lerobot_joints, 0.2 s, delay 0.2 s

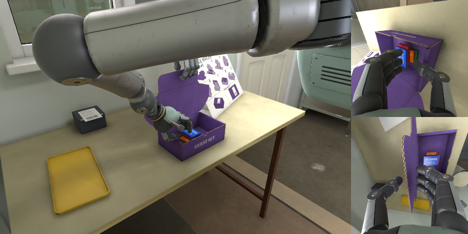R joints 112 -4 -114 76 -68 17 -12, 595 61 277, 18 1 -98, -98 -3 -18, 30, tips 0 -25 145, 23 23 147, 0 23 146, -23 23 147. L joints 78 60 -111 106 -30 14 43, 479 162 99, 8 -66 -75, 3 75 -66, 22, tips 0 16 142, 23 -23 147, 0 -23 147, -23 -23 147. Torso joints 773. Base. Camera -101 609 544, 72 -52 -46, -60 -80 -2
{"right_j1.pos": 112.0, "right_j2.pos": -3.6, "right_j3.pos": -114.2, "right_j4.pos": 75.5, "right_j5.pos": -68.0, "right_j6.pos": 17.4, "right_j7.pos": -11.6, "right_grip.pos": 23, "right_thumb_x.pos": 0.0, "right_thumb_y.pos": -24.6, "right_thumb_z.pos": 145.1, "right_index_x.pos": 23.0, "right_index_y.pos": 22.8, "right_index_z.pos": 146.7, "right_middle_x.pos": 0.0, "right_middle_y.pos": 22.7, "right_middle_z.pos": 146.4, "right_ring_x.pos": -23.0, "right_ring_y.pos": 22.8, "right_ring_z.pos": 146.5, "left_j1.pos": 78.2, "left_j2.pos": 60.5, "left_j3.pos": -110.7, "left_j4.pos": 106.0, "left_j5.pos": -29.7, "left_j6.pos": 13.8, "left_j7.pos": 42.9, "left_grip.pos": 17, "left_thumb_x.pos": 0.0, "left_thumb_y.pos": 16.4, "left_thumb_z.pos": 142.2, "left_index_x.pos": 23.0, "left_index_y.pos": -23.0, "left_index_z.pos": 146.7, "left_middle_x.pos": 0.0, "left_middle_y.pos": -22.9, "left_middle_z.pos": 146.8, "left_ring_x.pos": -23.0, "left_ring_y.pos": -22.9, "left_ring_z.pos": 146.8, "t1.pos": 772.6, "forward.pos": 0.0, "left.pos": 0.0, "turn_left.pos": 0.0}

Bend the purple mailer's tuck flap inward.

{"right_j1.pos": 112.0, "right_j2.pos": -3.7, "right_j3.pos": -114.2, "right_j4.pos": 75.1, "right_j5.pos": -68.0, "right_j6.pos": 17.7, "right_j7.pos": -11.8, "right_grip.pos": 22, "right_thumb_x.pos": 0.0, "right_thumb_y.pos": -22.6, "right_thumb_z.pos": 145.1, "right_index_x.pos": 23.0, "right_index_y.pos": 20.8, "right_index_z.pos": 146.7, "right_middle_x.pos": 0.0, "right_middle_y.pos": 21.7, "right_middle_z.pos": 146.4, "right_ring_x.pos": -23.0, "right_ring_y.pos": 22.5, "right_ring_z.pos": 146.5, "left_j1.pos": 77.4, "left_j2.pos": 60.1, "left_j3.pos": -110.9, "left_j4.pos": 105.1, "left_j5.pos": -29.2, "left_j6.pos": 14.3, "left_j7.pos": 42.7, "left_grip.pos": 35, "left_thumb_x.pos": 0.0, "left_thumb_y.pos": 38.6, "left_thumb_z.pos": 147.0, "left_index_x.pos": 23.0, "left_index_y.pos": -22.9, "left_index_z.pos": 146.8, "left_middle_x.pos": 0.0, "left_middle_y.pos": -23.3, "left_middle_z.pos": 146.9, "left_ring_x.pos": -23.0, "left_ring_y.pos": -23.3, "left_ring_z.pos": 146.9, "t1.pos": 771.8, "forward.pos": 0.0, "left.pos": -0.1, "turn_left.pos": 0.0}
